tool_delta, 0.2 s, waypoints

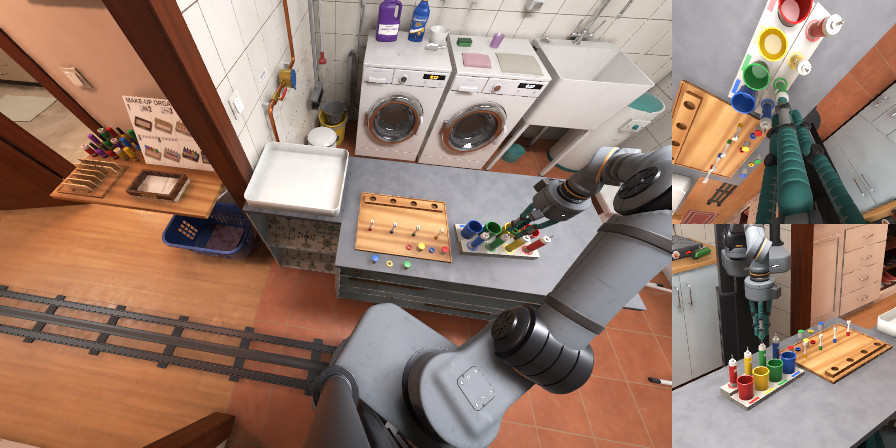R 605 660 357, 0 100 0, 94 0 -33, 21. Base. Camera 839, 0 87 50, 100 0 0

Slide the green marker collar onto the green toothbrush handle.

R501500501500500500496 B500500500
